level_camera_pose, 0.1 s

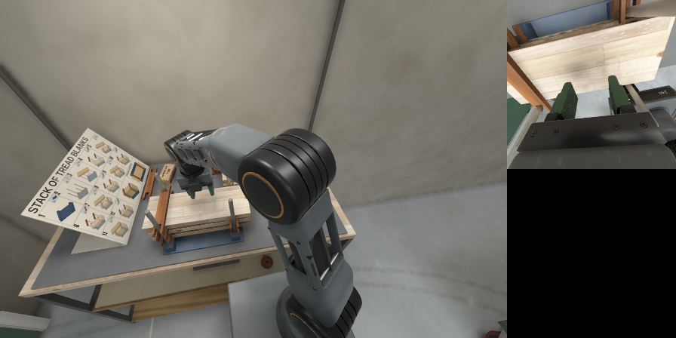R -170 500 387, 6 100 2, 98 -7 16, 52. Base. Head -12 46. Camera 727, 0 72 70, 100 0 0
R457625347506600502598493516052 B500500500 E500500

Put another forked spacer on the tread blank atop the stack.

R471626351506600501598493516052
